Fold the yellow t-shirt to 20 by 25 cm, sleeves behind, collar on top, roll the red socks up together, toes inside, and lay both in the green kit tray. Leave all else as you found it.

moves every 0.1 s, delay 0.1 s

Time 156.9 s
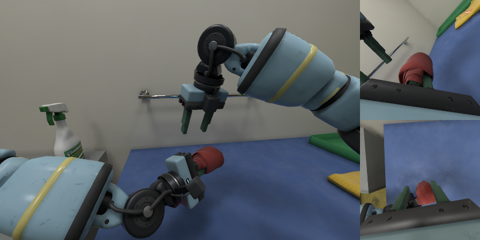C518 R509538340483596523592507538054e580519294 L522555332574495567531591473004e415524276 E492518

R506495498495514500500
R506496497495514500504
R506497497495514500500
R505499497495514500506
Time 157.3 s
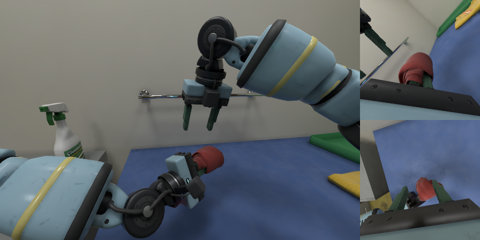C518 R512536339488597520598509518062e578517293 L522554332574495567531591473004e415524276 E492518

R505500496495515500500
R504500496495515500506
R504500496495515500500
R505501496495514500506
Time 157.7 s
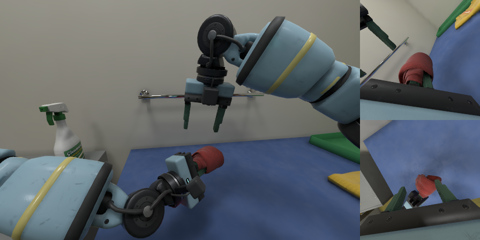C518 R514536337491599515599510495074e578516293 L522554332574495567531591473004e415524276 E492518

R505501496495514500500
R505501496495515500506
R504501496495514501500
R504501496495514501505
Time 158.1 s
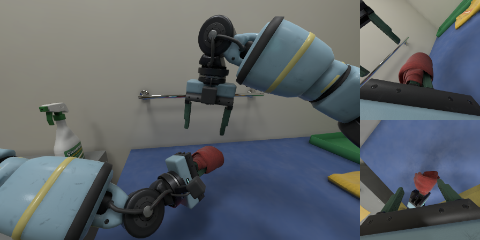C518 R516536336493599509596509472086e577515293 L522554332574495568531591473004e415524276 E492518

R504502496495514500500
R504503495495514500506
R503503495496513500500
R503503495496513500504
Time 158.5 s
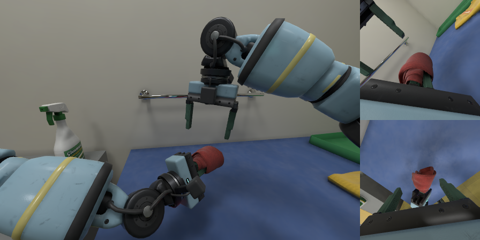C518 R518537334494600503588507453097e578516293 L522554332574495567531591473004e415524276 E492518

R503504496495512500500
R503504496495512500505
R503504496496511500500
R503504495497511500504
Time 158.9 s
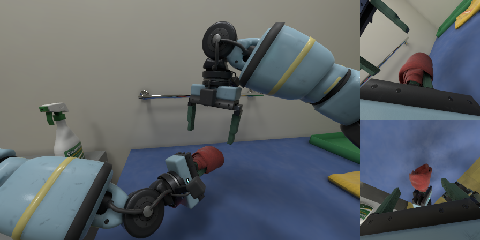C518 R519539332494600498578503437106e579516293 L522554332574495567531591473004e415524275 E492518

R502505496497510500500
R501505496497509500500
R501503498498506500500
R501501499499502500500
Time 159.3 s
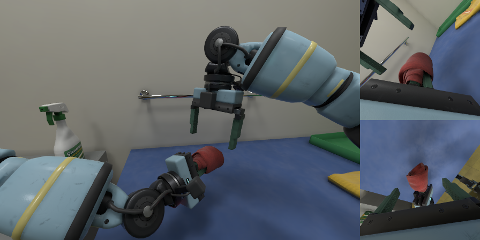C518 R520541330494600494568500427110e581517293 L522554332574495567531591473004e415524275 E492518

R500500500
hold
hold
R500501500 L500500500500500499500
R500503500 L500500500499500499500
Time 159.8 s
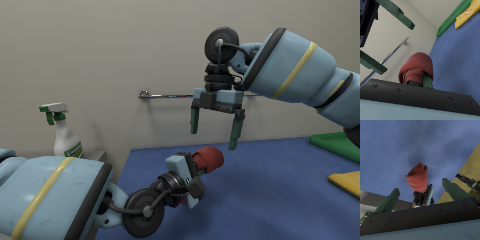C518 R520541330494600494567500426110e581517293 L522554332574495567531591473004e415524276 E492518

R500505500 L500500500498500498500
R500507501 L500500500497500498500
R500508501 L500500500497500497500
R500508501500500500496 L500500500496500496500
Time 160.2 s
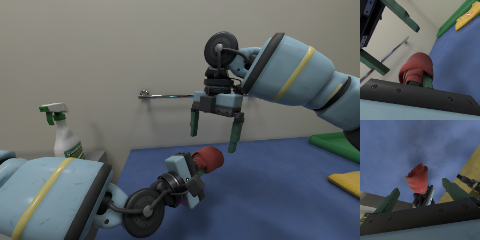C518 R520543330494600494567500426110e581518294 L522554332573495568534589470004e414525276 E492518

R500509501 L500501500496500496500
R500510500 L500500500496501496500
R500511500 L500500500495501496500
R500512501 L500500500495500495500
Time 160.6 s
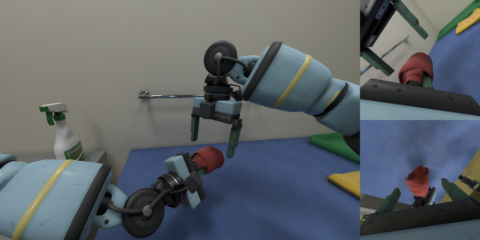C518 R520547330494600494567500426106e583520294 L522554332574495567539585464004e413527276 E492518

R500512501 L500500500495500495500
R500511501500500500496 L500500500495500495500
R500511501 L500499500495500496500
R500511501 L500500500495500496500
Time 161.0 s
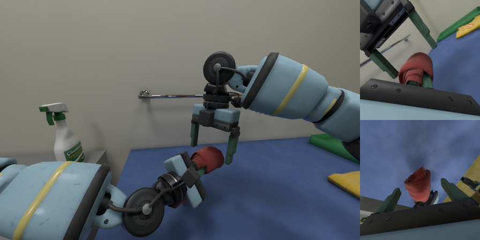C518 R520552331494600494568500426102e584523295 L522554332573494568545579458004e412529276 E492518

R500510501 L500500500495501496500
R500509501 L500500500496501496500
R500508500 L500500500497500496500
R500507500 L500500500497500497500
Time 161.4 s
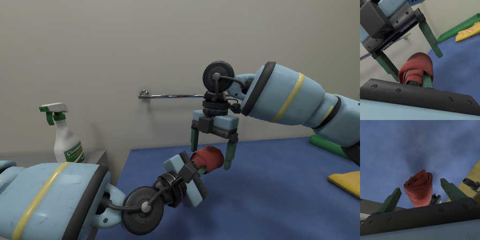C518 R520557331494600494568500426102e585525295 L522554332573495568549573452004e411531277 E492518

R500505501 L500500500497500498500
R500503501 L500500500498500498500
R500502500
hold
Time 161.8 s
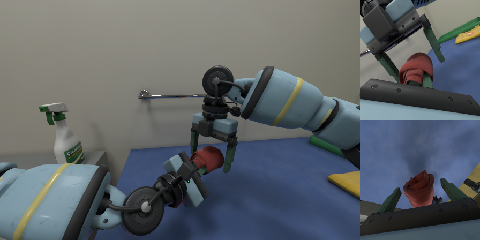C518 R520559331494600494568500426102e585526296 L522555332573495568552570450004e411533277 E492518

hold
hold
R500499500500500500497
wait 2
R500500500500500500497
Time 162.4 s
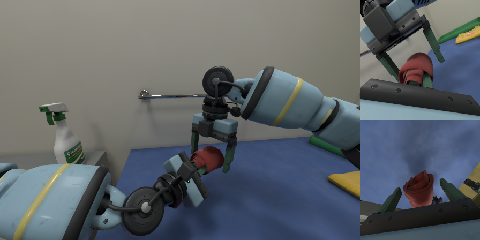C518 R520559331494600494568500426099e585526296 L522555332573494568552570450004e411533277 E492518

hold
R500500500500500500497
hold
R500500500500500500497
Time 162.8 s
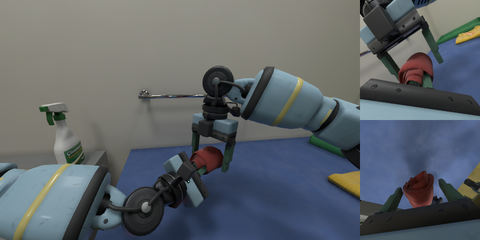C518 R520559331494600494568500426093e585526296 L522554332573494568552570450004e411533277 E492518

hold
R500500500500500500497
hold
R500500500500500500497
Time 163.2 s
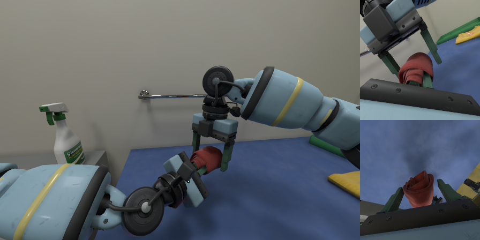C518 R520559331494600494568500426087e585526296 L522554332573494568552570450004e411533277 E492518

hold
R500500500500500500497
hold
R500500500500500500497
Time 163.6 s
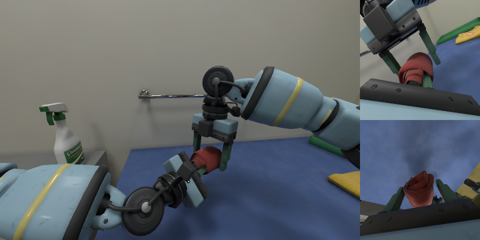C518 R520559331494600494568500426081e585526296 L522554332573494568552570450004e411533277 E492518

hold
R500500500500500500497
hold
R500500500500500500497
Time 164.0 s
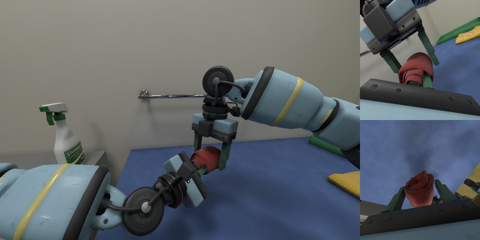C518 R520559331494600494568500426075e585526296 L522554332573494568552570450004e411533277 E492518

hold
R500500500500500500497
hold
R500500500500500500497
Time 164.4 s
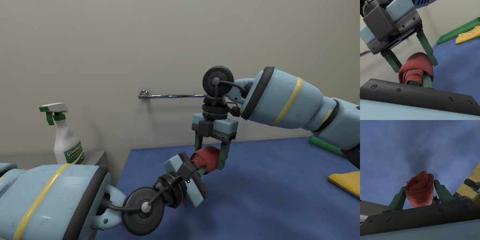C518 R520559331494600494568500426069e585526296 L522555332573494568552570450004e411533277 E492518

hold
R500500500500500500497
hold
R500500500500500500497
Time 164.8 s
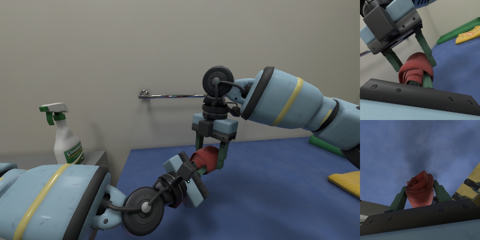C518 R520559331494600494568500426063e585526296 L522555332573494568552570450004e411533277 E492518

hold
R500500500500500500497
hold
R500500500500500500497
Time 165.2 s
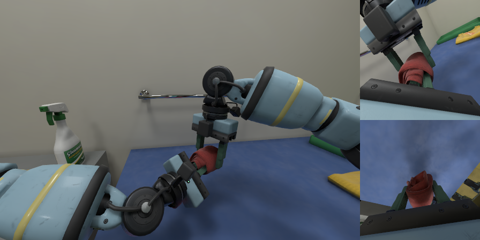C518 R520559331494600494568500426057e585526296 L522555332573494568552570450004e411533277 E492518

hold
R500500500500500500497
hold
R500500500500500501497
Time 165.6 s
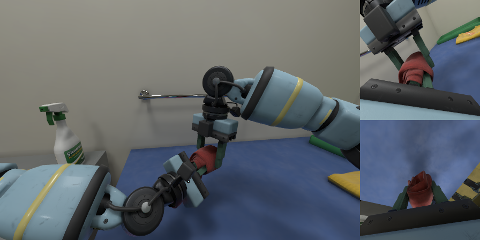C518 R520559331494600494568500426052e585526296 L522555332573494568552570450004e411533277 E492518

Re501496499
hold
hold
hold
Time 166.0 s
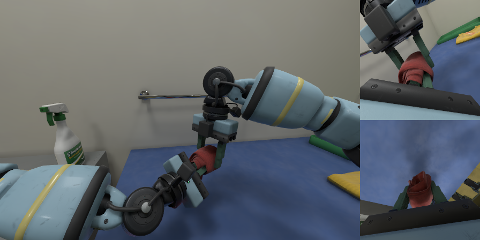C518 R520559331493600494568500426050e586526295 L522555332573494568552570450004e411533277 E492518

hold
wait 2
R500500500 L500500499500500500510
L500500499500500500509
R501500499
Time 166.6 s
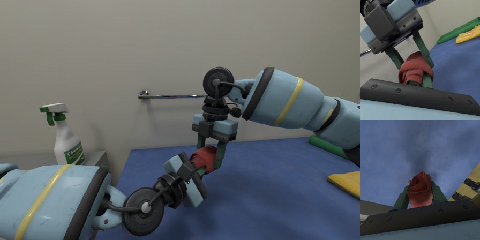C518 R520559331493600494568500426050e586526295 L522555332573494568552570450006e411533277 E492518

hold
L500500499499500500500
L499500499
R500500500500500499496 L498500499499500499500
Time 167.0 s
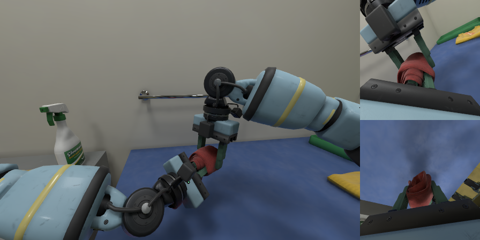C518 R520559331493600494568500426052e587526295 L522555332573495568552569450010e411533277 E492518

R500500500500500499509 L497500498
L496501497498501498500
R501500501500500500509 L495500496498501498500
L494500495498500498500
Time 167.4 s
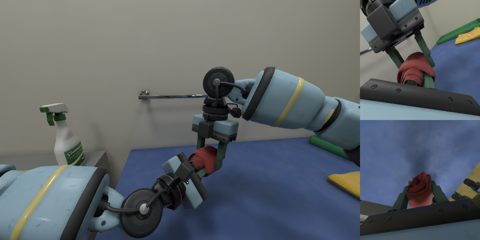C518 R520559331493600494568500426052e586526295 L521555331573495568553568448011e410534277 E492518

L494500495498500498500
L495501496497500498500
L495501496497500498500
L495501496498500498500
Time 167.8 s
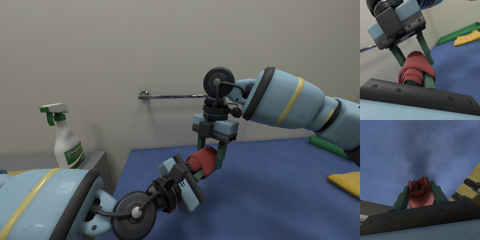C518 R520559331493600494568500426052e586526295 L519555329573495568554564446012e407534276 E492518

R500500500500500500497 L495501496498500498500
R500500500500500500496 L496500496498500498500
L497500497498500498500
R500500500500500500497 L498500498498500498500
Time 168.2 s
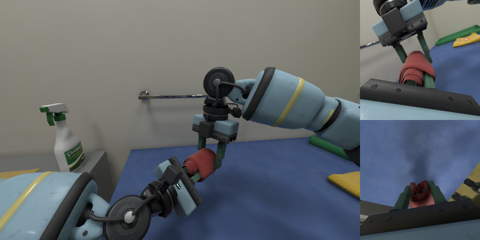C518 R520559331493600494568500426048e586526295 L517555327573495568556561444012e405535275 E492518

L498500498
R500500500500500500497
hold
R500500500500500500497
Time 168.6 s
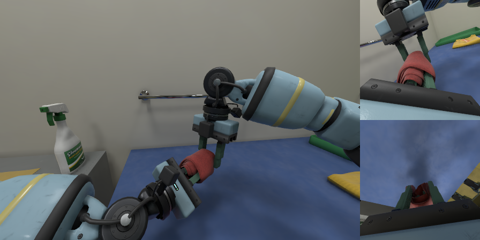C518 R520559331493600494568500426042e586526295 L516555327573495568557559443012e404536275 E492518

hold
R500500500500500500497
hold
R500500500500500500497
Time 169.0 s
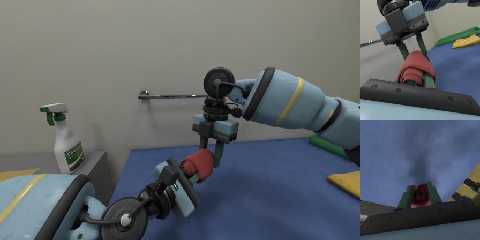C518 R520559331493600494568500426036e586526295 L516555327573495568557559443012e403536275 E492518

L500500500500500500496
R500500500500500500503
hold
hold
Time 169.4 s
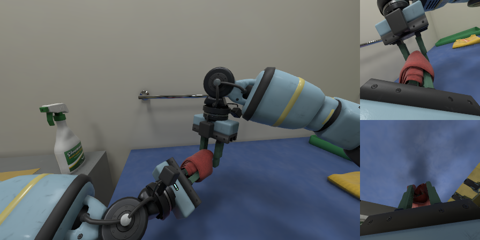C518 R520559331493600494568500426036e586526295 L516555327573495568557559443007e403536275 E492518

hold
hold
hold
hold
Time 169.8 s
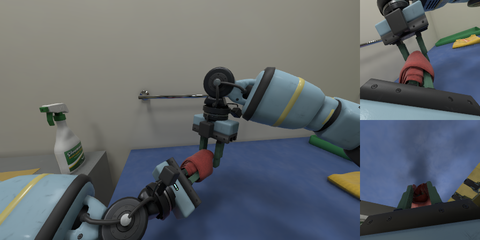C518 R520559331493600494568500426036e586526295 L516555327573495568557559443007e403536275 E492518

hold
hold
hold
hold
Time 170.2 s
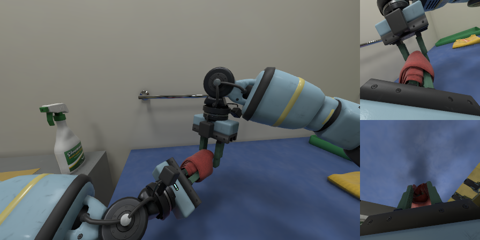C518 R520559331493600494568500426036e586526295 L516555327573495568557559443007e403536275 E492518

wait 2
R500500500500500500506
hold
R501500500500500500510
hold
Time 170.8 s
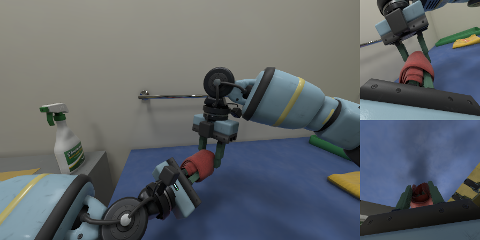C518 R520559331493600494568500426042e586526295 L516555327573495568557559443007e403536275 E492518

R501500499500500500506
R501500499501500499500
R501500499502500498500
R501501498503500497500
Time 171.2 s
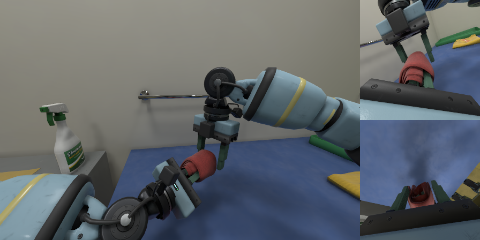C518 R520559331494600494568500426058e587526295 L516555327573495568557559443007e403536275 E492518

R500503498504500496500
R500504497504500496500
R499505496504500496500
R499505496504500496500
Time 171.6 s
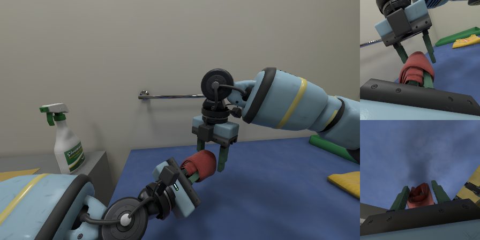C518 R521560330499600499568500426058e587525295 L516555327573495568557559443007e404536275 E492518

R499504497503500496500
R499502498
hold
hold
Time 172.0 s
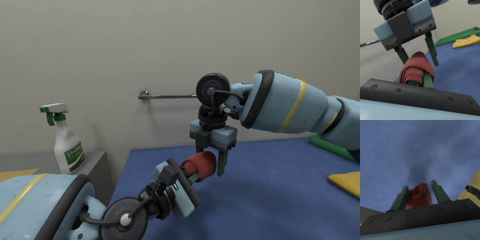C518 R520562328504600504568500426058e586524295 L516555327573495568557559443007e404536275 E492518

R500500500500500500494
hold
R500500500500500500494
hold
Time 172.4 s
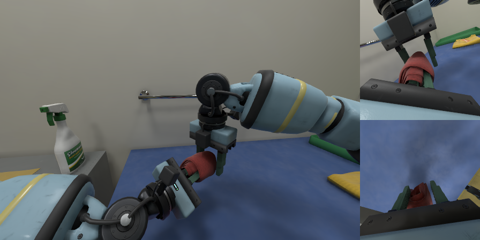C518 R520562328504600504568500426046e586524295 L516555327573495568557559443007e404536275 E492518

R500500500500500500494
hold
R500500500500500500494
hold
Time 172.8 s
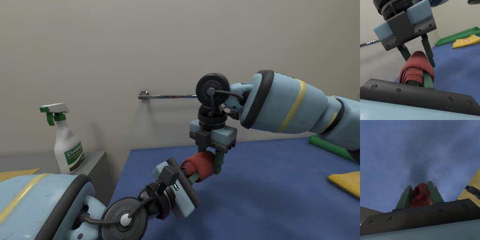C518 R520562328504600504568500426034e586524295 L516555327573495568557559443007e403536275 E492518

R500500500500500500495
hold
hold
hold
R500500500500500500494
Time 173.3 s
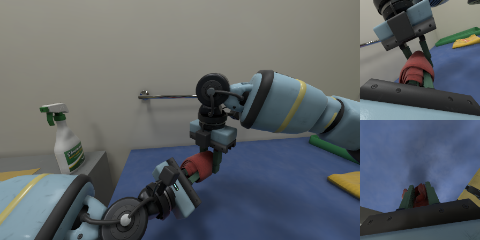C518 R520562328504600504568500426029e586524295 L516555327573495568557559443006e403536275 E492518

hold
R500500499500499500494
hold
R500500500500500500497
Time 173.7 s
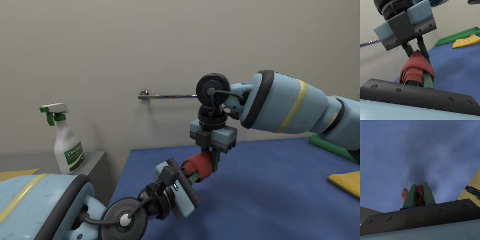C518 R520562328504600504568500427018e586524295 L516555327573495568557559443006e403536275 E492518

hold
R499500500500500500495
hold
R499500499500500500497
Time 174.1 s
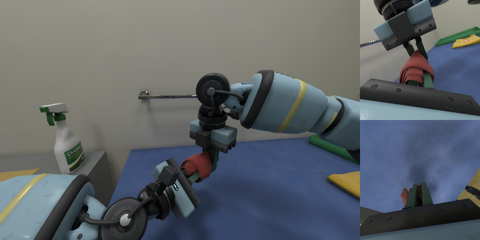C518 R520562328504600504568500427011e586524295 L516555327573495568557559443006e403536275 E492518

hold
R500500500500500500497
hold
hold
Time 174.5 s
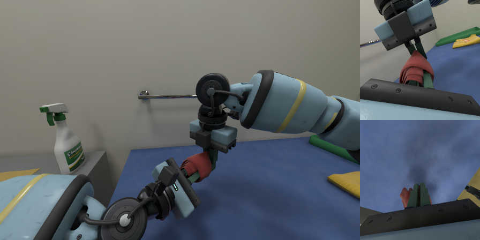C518 R520562328504600504568500426004e586524295 L516555327573495568557559443006e403536274 E492518

hold
hold
R499500500500500500504
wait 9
L500500498499501499500
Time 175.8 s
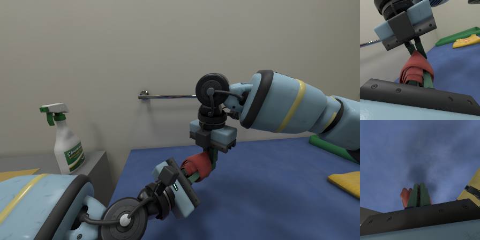C518 R520562328504600503568499426005e586524295 L516555327573495568557559443006e403536275 E492518

L499500497498501498500
L498500497498500498500
L497500497498500498500
L497500497497500498500
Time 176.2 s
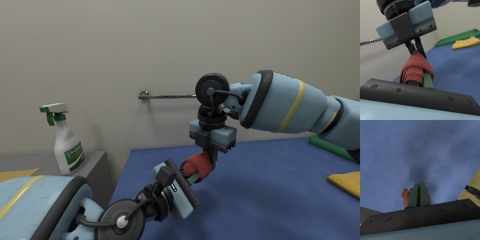C518 R520562328504600503568500426005e586524295 L515555326573495568559556442006e402537274 E492518

L496500497497500498500
L496500497498500498500
L496501497498501498500
L497501497498501497500
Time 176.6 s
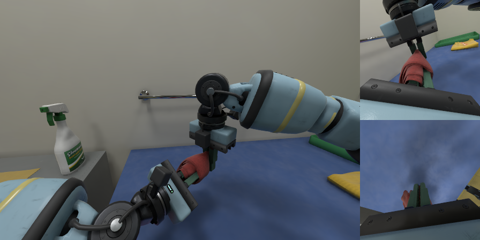C518 R520562328504600503568500426004e586524295 L513556324573495568560552439007e401537273 E492518

L497500497498500498500
L497500497498500498500
L498500497498500498500
L498500498
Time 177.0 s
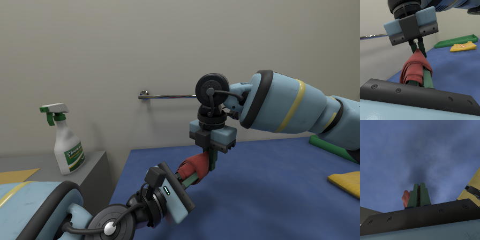C518 R520562328504600503568500426004e586524295 L512556323573495568561548438007e399539273 E492518

hold
hold
hold
hold
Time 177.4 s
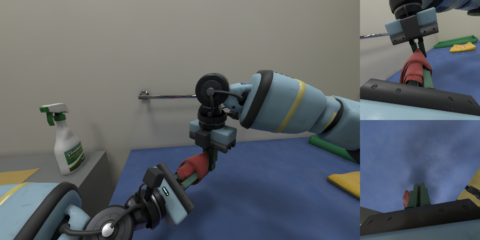C518 R520562328504600503568500426004e586524295 L512556323573495568562547437007e398539272 E492518

hold
hold
L500500500500500500510
hold
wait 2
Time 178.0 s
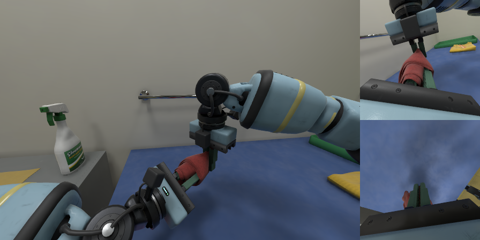C518 R520562328504600503568500426004e586524295 L512556323573494568562547437016e398539272 E492518

hold
hold
hold
hold
